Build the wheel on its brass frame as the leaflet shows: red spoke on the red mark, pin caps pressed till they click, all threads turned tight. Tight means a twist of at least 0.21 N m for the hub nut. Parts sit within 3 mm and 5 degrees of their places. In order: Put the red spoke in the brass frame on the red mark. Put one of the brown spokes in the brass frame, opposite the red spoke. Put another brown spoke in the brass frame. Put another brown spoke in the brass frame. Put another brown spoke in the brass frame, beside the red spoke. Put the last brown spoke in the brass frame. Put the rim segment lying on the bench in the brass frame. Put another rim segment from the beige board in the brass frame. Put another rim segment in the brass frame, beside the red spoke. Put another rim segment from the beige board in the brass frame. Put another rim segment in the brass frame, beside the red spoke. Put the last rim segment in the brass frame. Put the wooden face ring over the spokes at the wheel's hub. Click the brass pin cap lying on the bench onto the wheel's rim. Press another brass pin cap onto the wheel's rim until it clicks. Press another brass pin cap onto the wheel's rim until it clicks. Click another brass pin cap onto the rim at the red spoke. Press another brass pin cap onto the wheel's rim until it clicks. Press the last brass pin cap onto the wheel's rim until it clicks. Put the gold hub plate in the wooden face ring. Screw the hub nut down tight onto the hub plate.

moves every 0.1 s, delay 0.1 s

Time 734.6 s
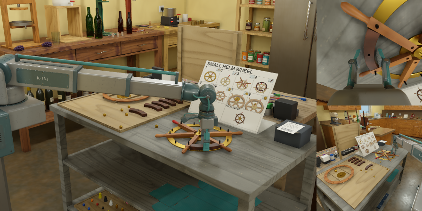C520 R549674602500600500493500600040e525615604

R500488500
R498478502500501500500
R495470507500502500500
R488469517500504500500
R478475532500507500500
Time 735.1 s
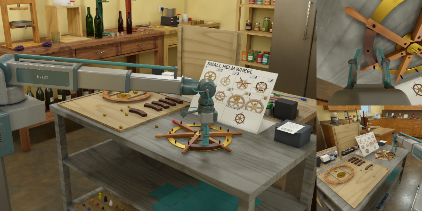C520 R549667603500600500494500600040e524610605

R467483546500510500500
R460491558500513500500
R455496563500515500500
R454499565500515500500
R453500566500515500500
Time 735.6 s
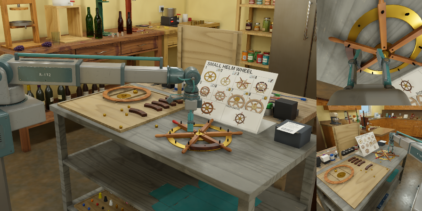C520 R533661625500600500511500599040e510603622

R453500566500515500500
R453500566501515500500
R454500566501515500500
R454500566501515501500
R454500566500515501500
